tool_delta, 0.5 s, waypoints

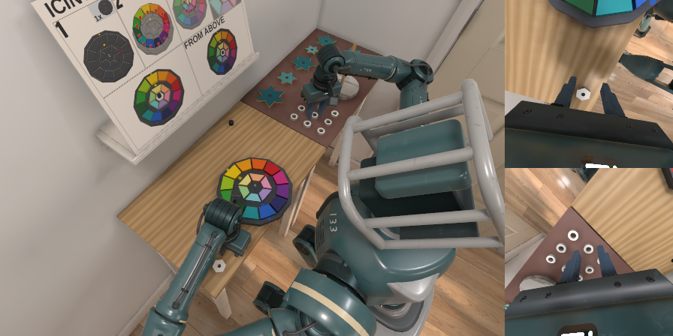R 219 721 683, -1 100 0, -93 -1 -38, 31. L -48 770 249, 0 100 1, 89 1 -46, 46. Base. Camera 819, 2 84 54, 100 -2 0

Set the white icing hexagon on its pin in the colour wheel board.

R500500500500500500500 L457496507500499495500
